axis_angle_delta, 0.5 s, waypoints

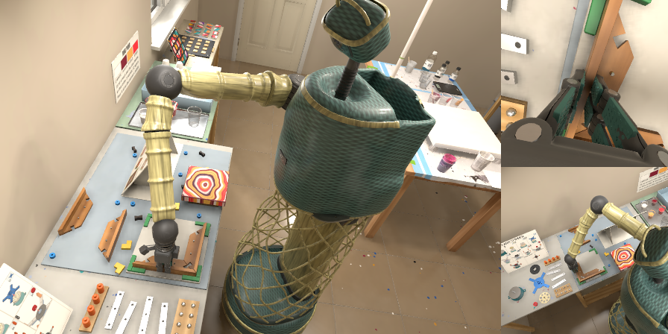R 643 102 858, 1 -1 -100, -42 -91 1, 12. Base. Camera 761 792 2067, -35 -64 -68, -93 34 16

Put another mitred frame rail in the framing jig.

position: 0.1 0.1 1.2; rotation: 0.15 -0.96 0.21 0.4; gripper: 2.4
base: 0.0 0.0 0.0
